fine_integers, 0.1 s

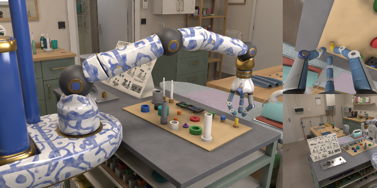R 664 -215 80, 2 0 -100, 2 100 0, 23, tips 0 -20 146, 17 10 147, -17 10 147. Base. Camera -257 -835 503, 54 78 -32, 82 -57 0
66450,-21525,7972,365,31252,-64,2286,0,-1961,14644,1671,981,14670,-1668,972,14652,0,0,0

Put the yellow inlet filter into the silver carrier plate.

66256,-20762,8144,360,31325,22,2270,0,-1942,14638,1707,991,14683,-1703,983,14665,3,0,0
